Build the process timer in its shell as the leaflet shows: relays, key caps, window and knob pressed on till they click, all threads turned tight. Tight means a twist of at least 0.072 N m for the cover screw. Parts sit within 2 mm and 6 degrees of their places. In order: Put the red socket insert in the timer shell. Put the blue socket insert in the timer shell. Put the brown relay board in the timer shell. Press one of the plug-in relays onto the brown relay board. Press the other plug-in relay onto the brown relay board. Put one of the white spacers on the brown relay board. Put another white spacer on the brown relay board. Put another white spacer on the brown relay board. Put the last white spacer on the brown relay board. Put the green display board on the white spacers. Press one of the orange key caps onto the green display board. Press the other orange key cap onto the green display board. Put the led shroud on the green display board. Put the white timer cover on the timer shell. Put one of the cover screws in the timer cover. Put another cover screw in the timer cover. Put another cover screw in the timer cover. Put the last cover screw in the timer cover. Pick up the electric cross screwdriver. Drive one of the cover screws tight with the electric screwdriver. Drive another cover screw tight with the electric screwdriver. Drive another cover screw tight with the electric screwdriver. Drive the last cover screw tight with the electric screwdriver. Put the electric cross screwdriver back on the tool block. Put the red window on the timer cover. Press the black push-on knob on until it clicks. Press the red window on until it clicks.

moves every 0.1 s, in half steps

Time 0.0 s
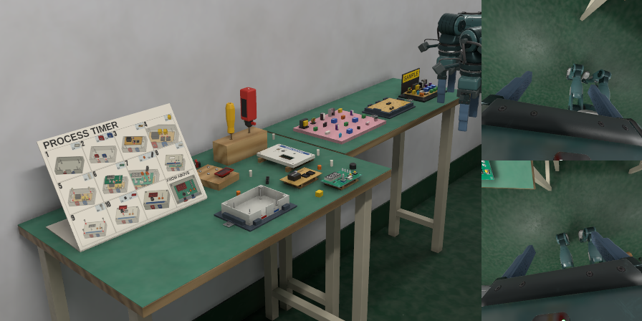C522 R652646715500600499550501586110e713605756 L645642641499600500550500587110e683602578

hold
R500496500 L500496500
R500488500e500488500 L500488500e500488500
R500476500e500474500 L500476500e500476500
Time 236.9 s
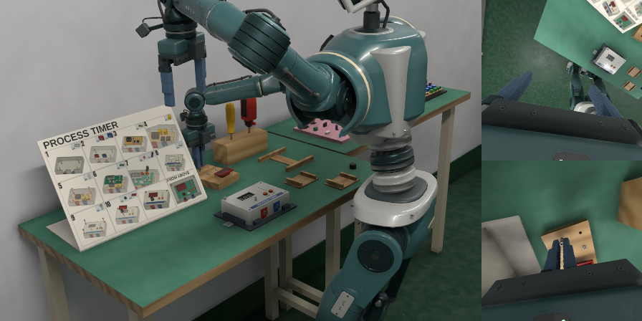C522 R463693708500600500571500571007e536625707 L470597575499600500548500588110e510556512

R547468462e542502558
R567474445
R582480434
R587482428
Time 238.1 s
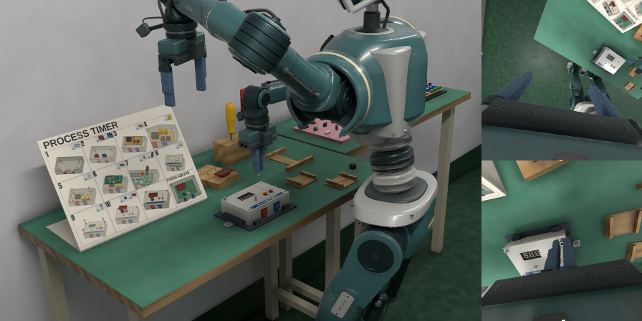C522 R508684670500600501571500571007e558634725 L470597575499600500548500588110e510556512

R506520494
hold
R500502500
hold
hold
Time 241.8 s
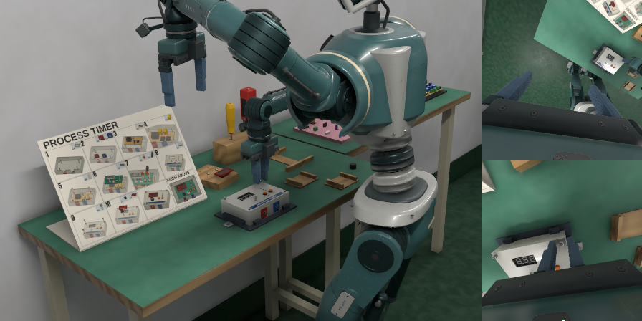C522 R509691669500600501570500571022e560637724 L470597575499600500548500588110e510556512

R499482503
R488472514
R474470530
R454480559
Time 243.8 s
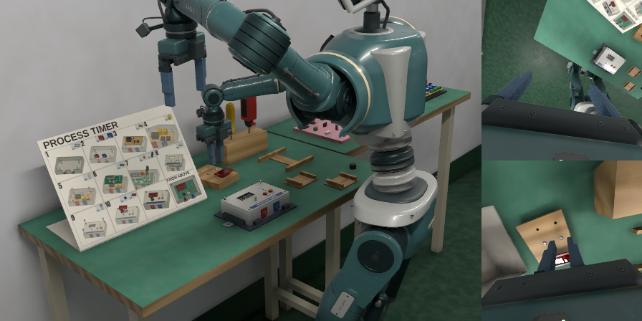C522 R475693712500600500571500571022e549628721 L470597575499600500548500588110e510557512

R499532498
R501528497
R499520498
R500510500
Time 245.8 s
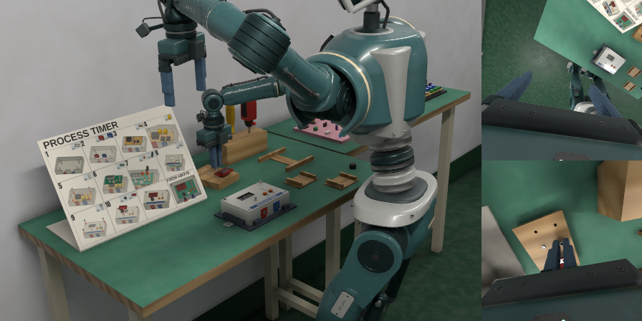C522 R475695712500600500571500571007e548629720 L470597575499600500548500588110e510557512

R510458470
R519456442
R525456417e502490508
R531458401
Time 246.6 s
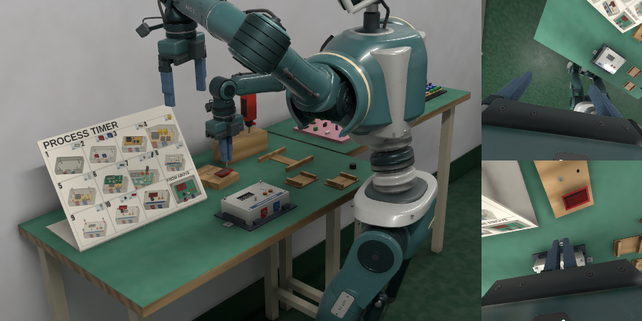C522 R486677677500600500571500571007e547628719 L470597575499600500548500588110e510557512

R535486388
R535498388
R535510388e469516444
R535516388
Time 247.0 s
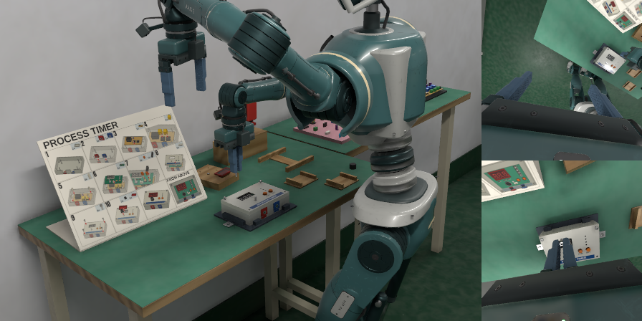C522 R493677652500600501571499571007e540631708 L470597575499600500548500588110e510556512

R535518388500500500500
R532524399
R525532417
R518534445
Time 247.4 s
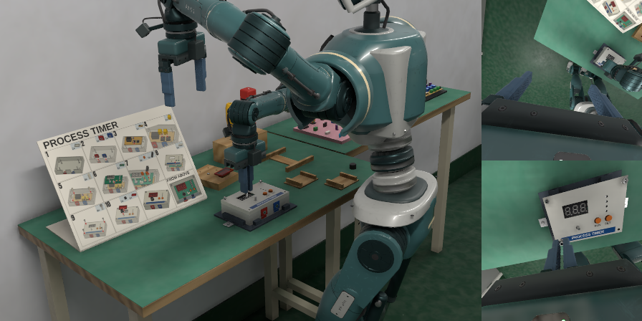C522 R500682630500600502571499571007e536636694 L470597575499600500548500588110e510556512

R508532474
R501522495
R500510500
hold
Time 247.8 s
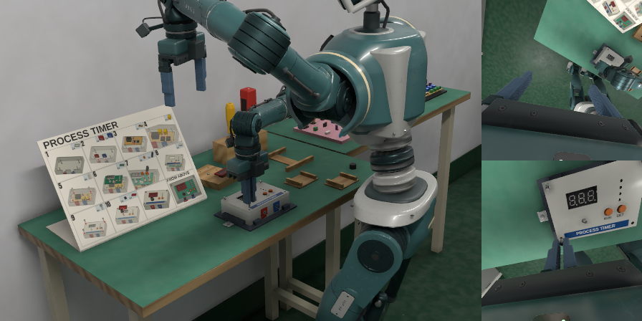C522 R501687627500600501571499571007e536639692 L470597575499600500548500588110e510556512

hold
hold
R500502500
R498506501502500499500
R498510501
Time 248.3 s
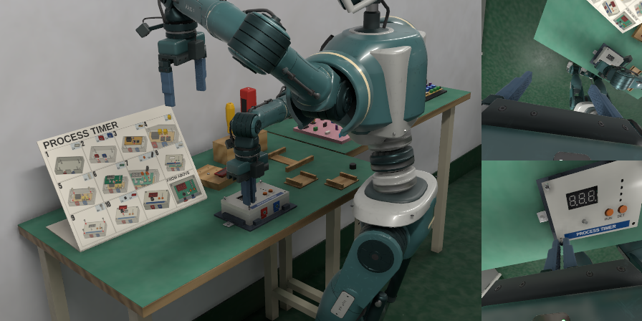C522 R500688627500600502571499571007e536639691 L470597575499600500548500588110e510556512

R499508498
R499508498
R500508500
R500508500
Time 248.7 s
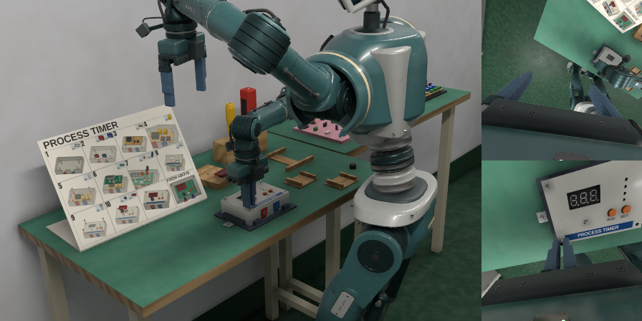C522 R500690627500600502571499571007e536639691 L470597575499600500548500588110e510556512

R500510500
R500510500
R500508500
R501508502
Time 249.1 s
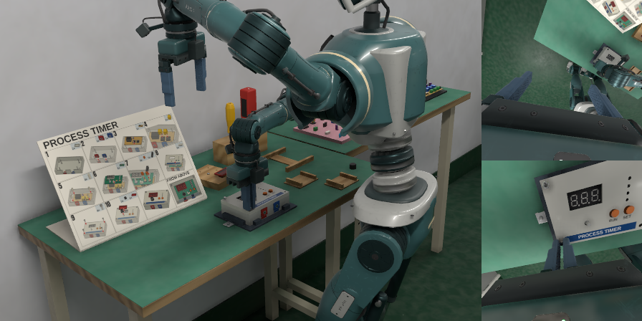C522 R500691627500600502571499571007e537640691 L470597575499600500548500588110e510556512

R500508500
R500510500
hold
hold
R500500500
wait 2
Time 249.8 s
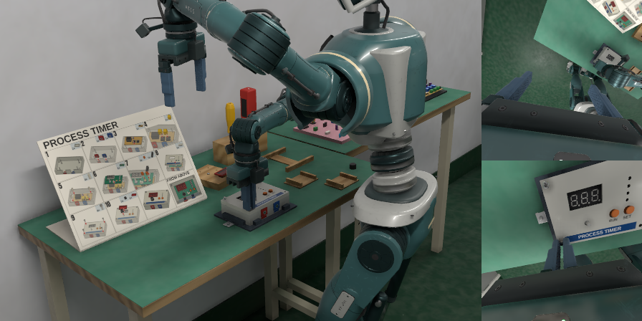C522 R500691627500600502571499571007e537640691 L470597575499600500548500588110e510557512

hold
R500500500500500500515
hold
hold
hold
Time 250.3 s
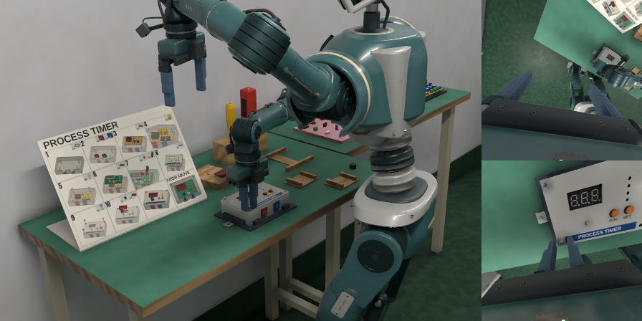C522 R500691627500600502571499571022e537640691 L470597575499600500548500588110e510556512

hold
R500502500
R500498500
R501488502
R498478508500502500500
R490472522500506500500
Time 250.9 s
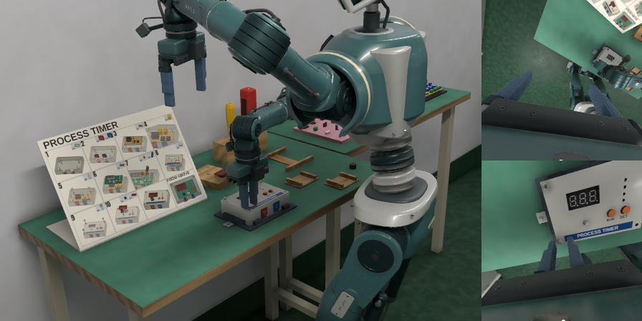C522 R500689628500600502571499570022e537640691 L470597575499600500548500588110e510556512

R480474547500510500500
R466484579499516498500
R457494603499520498500
R452498613500520500500
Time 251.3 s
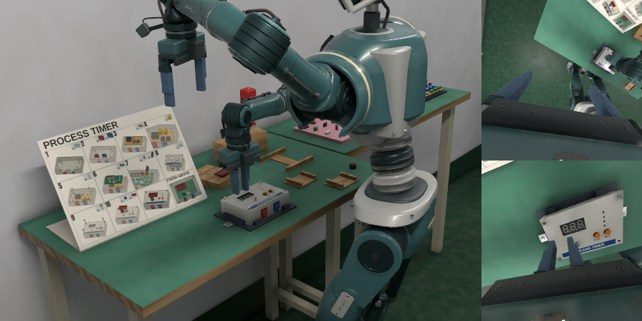C522 R494685643501600501578499562022e539637701 L470597575499600500548500588110e510556512

R451500616500520500500e523480556
R451500616500522500500e518476550
R451500616500522500500
R451502616498522501500
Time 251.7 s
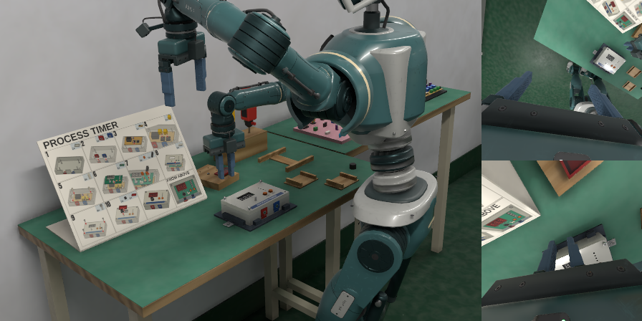C522 R483685669501600501587499549022e543633711 L470597575499600500548500588110e510556512

R451500616499522503500
R451500616501520502500
R454506610500520500500
R459514595500518500500
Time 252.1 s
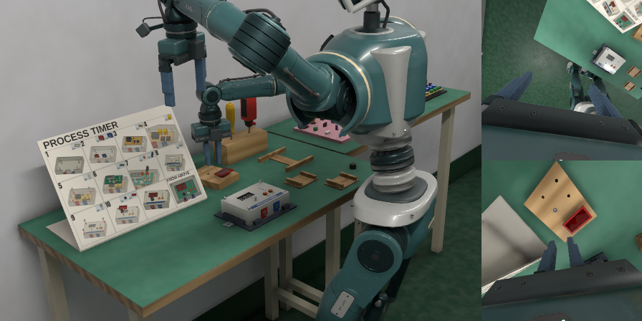C522 R473685694501600500594499534022e544629715 L470597575499600500548500588110e510556512

R469524573501514502500
R483528538501510502500
R495526510
hold
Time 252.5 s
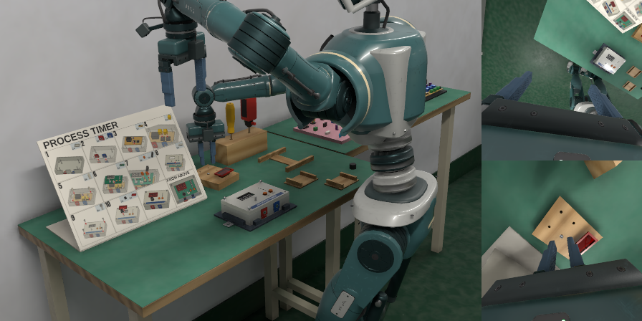C522 R469691704501600499596500527022e543629713 L470597575499600500548500588110e510556512

hold
hold
R500502500500502500500
hold
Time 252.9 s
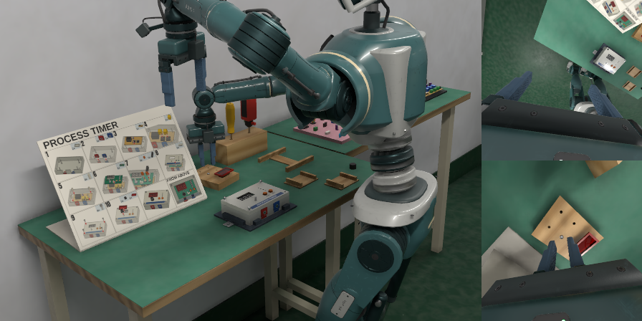C522 R469691704500600500596500526022e543629713 L470597575499600500548500588110e510556512

hold
R499506498
R499514498
R499526498
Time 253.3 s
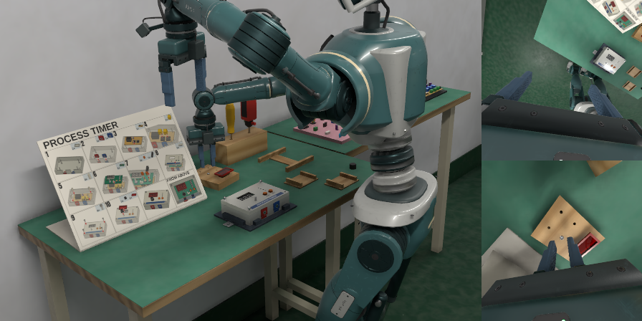C522 R469693704500600500597500526022e543630713 L470597575499600500548500588110e510556512

R500532500501500502500
R500528500
R500520500
Re497496499
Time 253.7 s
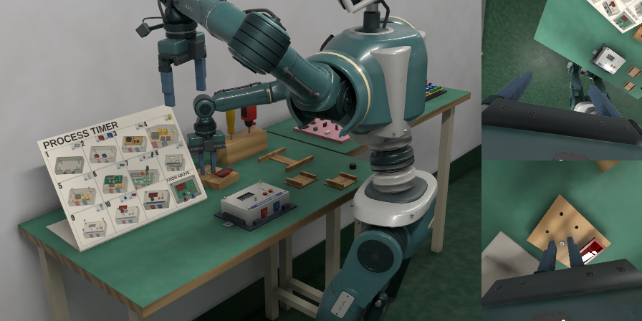C522 R469698704500600500597500526022e543632711 L470597575499600500548500588110e510556512

R500502500
hold
hold
R500500500500500500478
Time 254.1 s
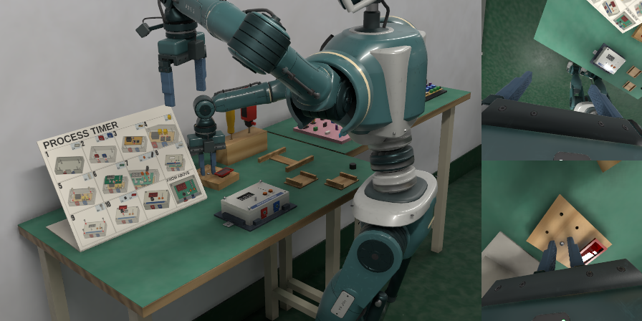C522 R469699704500600500597500526022e542631711 L470597575499600500548500588110e510556512

hold
hold
hold
hold
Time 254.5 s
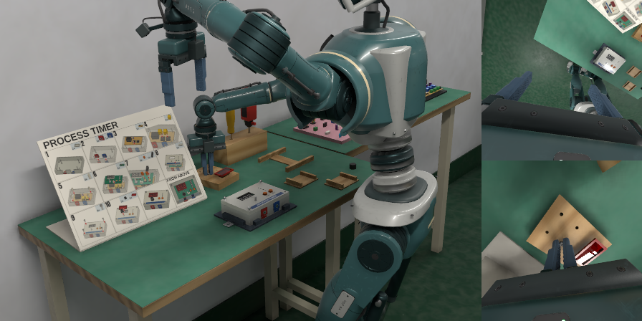C522 R469699704500600500597500526007e542631711 L470597575499600500548500588110e510556512

hold
hold
hold
R500500500
R500496500
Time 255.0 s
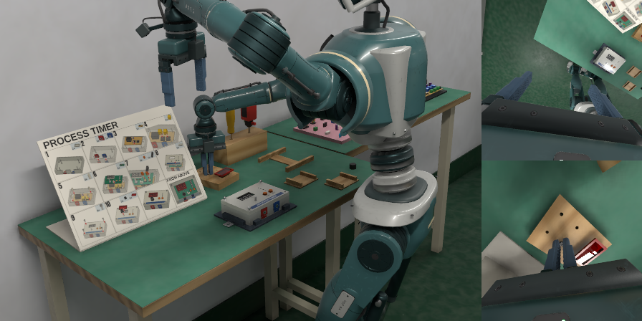C522 R469699704500600500597500526007e542631711 L470597575499600500548500588110e510556512

R500490500
R500478500
R503468498500498500500
R515460486500494500500
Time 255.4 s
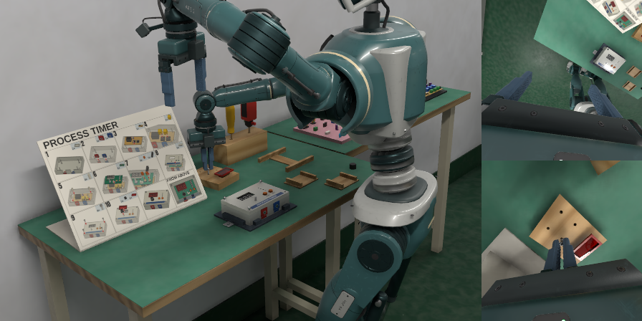C522 R470693703500600500596500527007e543630713 L470597575499600500548500588110e510556512

R532454471499490498500
R555450452499484498500
R574450437502480499500
R581452430502480499500e534498533
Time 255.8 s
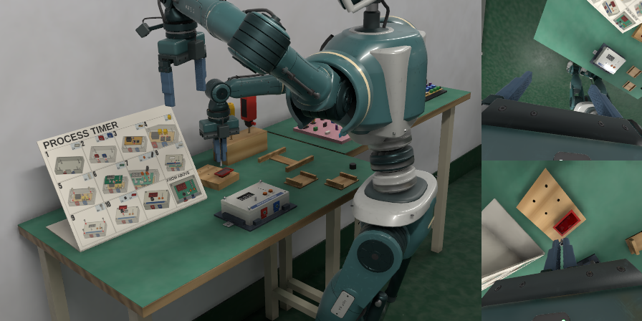C522 R482682692499600501592501539007e550630720 L470597575499600500548500588110e510556512

R584456426499480498500e527498526
R587466424499478498500e522502517
R591478422501478497500
R591492419501480497500
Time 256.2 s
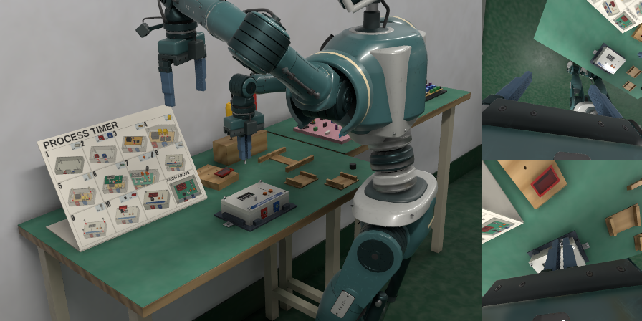C522 R501676675499600502585500553007e555631725 L470597575499600500548500588110e510556512

R591504419499480498500
R591514419499478498500
R586522422499480498500e491508489
R575530431499482498500e486502488
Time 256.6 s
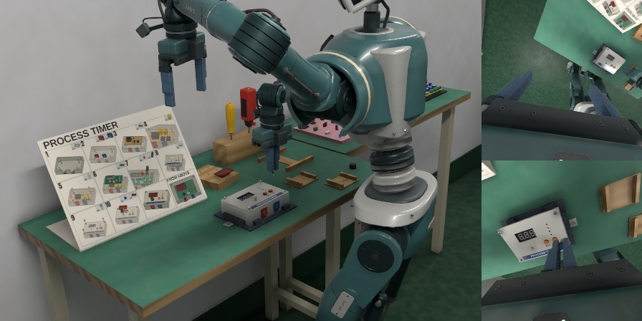C522 R520679658499600502576500565007e556635722 L470597575499600500548500588110e510556512

R558536449499484498500
R533536470499488498500
R513528487500494500500
R502516496500498500500
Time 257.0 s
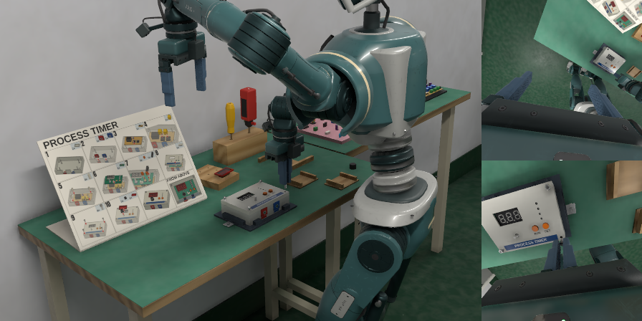C522 R526686652500600501571499571007e555638720 L470597575499600500548500588110e510556512

hold
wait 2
R498502501
R498506501
R501508502
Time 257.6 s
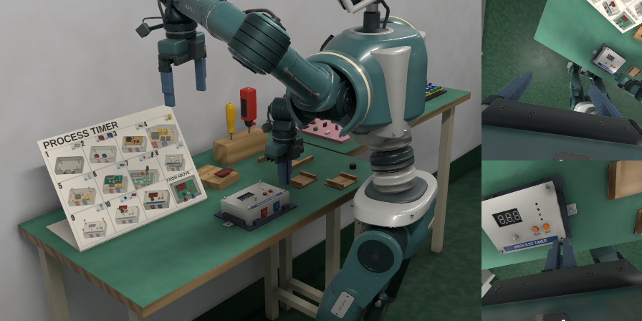C522 R526687652500600501571499571007e556638720 L470597575499600500548500588110e510556512

R500508500
R500506500
R500506500
R500508500
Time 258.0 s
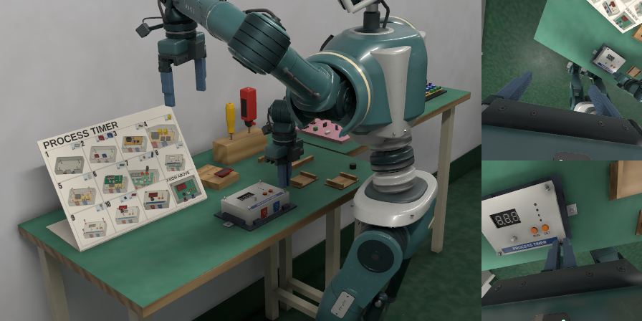C522 R526688653500600501571499571007e556639720 L470597575499600500548500588110e510556512

R500508500
R500508500
R500508500
R500508500
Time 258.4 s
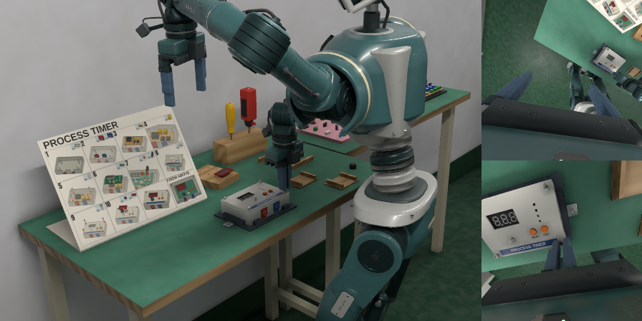C522 R526690653500600501571499571007e557640720 L470597575499600500548500588110e510556512

R500508500
R500508500
R500508500
hold
R500508500
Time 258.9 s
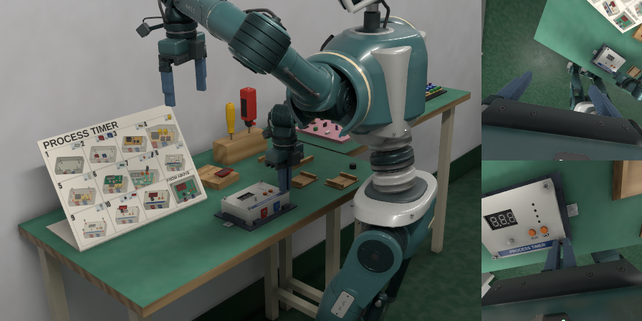C522 R526691653500600501571499571007e557640720 L470597575499600500548500588110e510556512

hold
hold
R500500500
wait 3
R500500500500500500540
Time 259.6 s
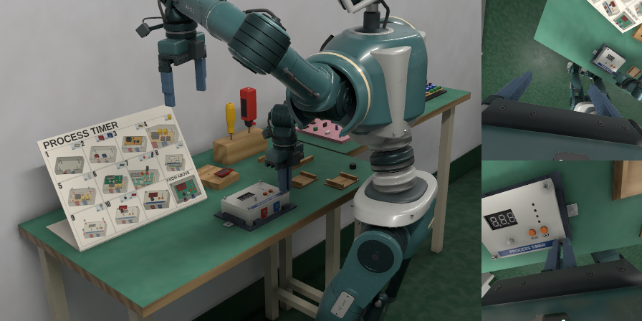C522 R526691653500600501571499571007e557640719 L470597575499600500548500588110e510557512

R500500500500500500540
R500500500500500500540
R500500500500500500540
hold
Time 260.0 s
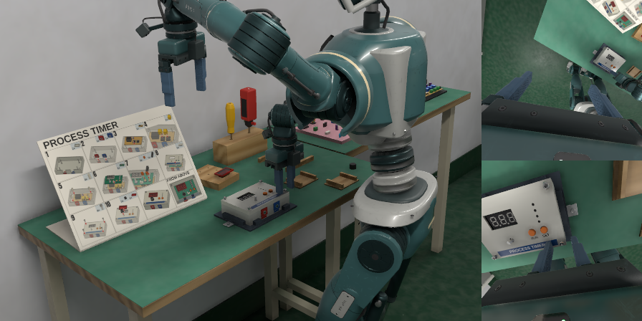C522 R526691653500600501571499571040e557640720 L470597575499600500548500588110e510556512

hold
hold
hold
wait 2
R500498500
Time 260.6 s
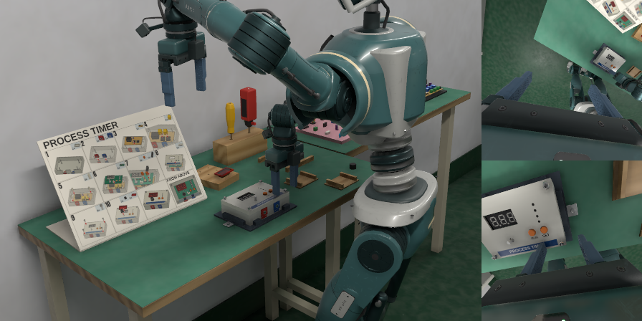C522 R526691653500600501571499571062e557640720 L470597575499600500548500588110e510556512

R500488500
R499476505500502500500
R497466518500512500500
R492460540500522500500
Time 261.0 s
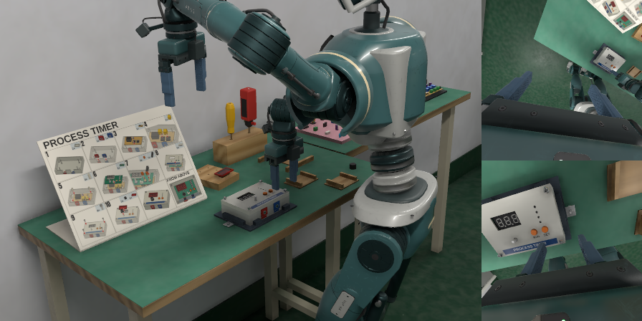C522 R525686654500600501573499568062e557638721 L470597575499600500548500588110e510556512

R485454568500532500500
R479454592500538500500
R476454603499542498500
R475454609499544498500
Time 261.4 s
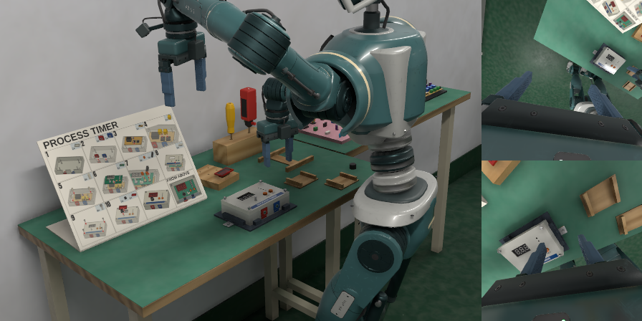C522 R521676673500600501589500545062e566632731 L470597575499600500548500588110e510557512

R475454609500544500500e549456543
R476456611500544500500e545456536
R474456612500544500500
R474456612502544499500
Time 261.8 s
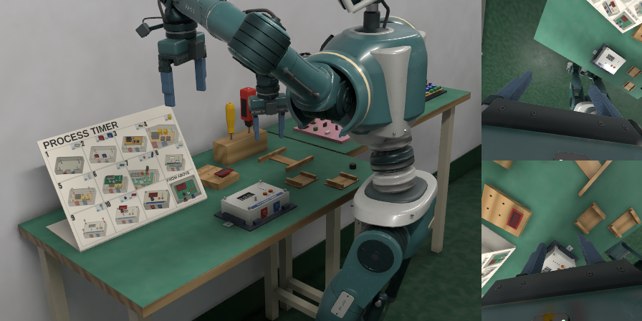C522 R516666697500600500599500514062e576623739 L470597575499600500548500588110e510556512

R475454609502544499500
R475454609500544500500
R474454612500544500500
R476454611500544500500
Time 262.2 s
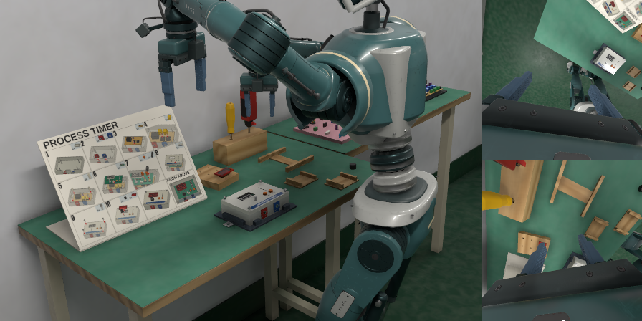C522 R511656721501600499598499480062e580617742 L470597575499600500548500588110e510556512

R475456609503544501500
R473456610503544501500
R473454610501544502500
R475460606500542500500
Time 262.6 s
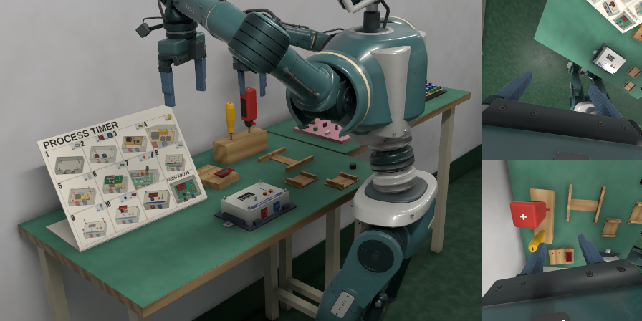C522 R505646745500600499586500448062e577611742 L470597575499600500548500588110e510556512

R477476593502536499500e468472494
R481494572503530501500e474476495
R489512539503520501500e488496496
R496520512503510501500
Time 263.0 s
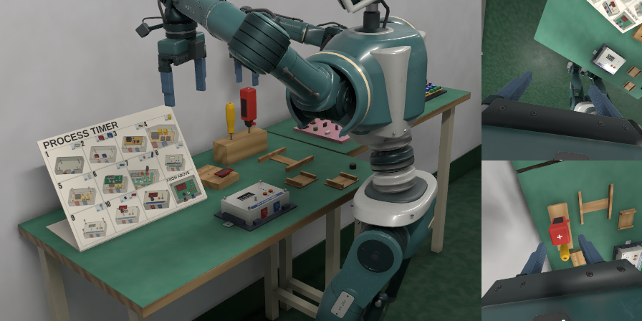C522 R502644760500600499572499430062e572607741 L470597575499600500548500588110e510556512

R498516501
hold
hold
R502510503500502500500
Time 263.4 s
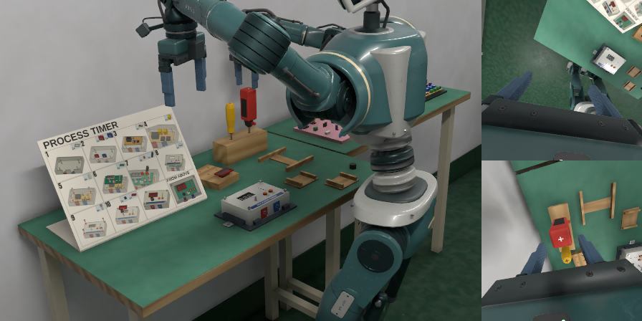C522 R502645761500600500571500429062e572608741 L470597575499600500548500588110e510556512

R504522507501506502500
R503542505
R501558502
R500566500
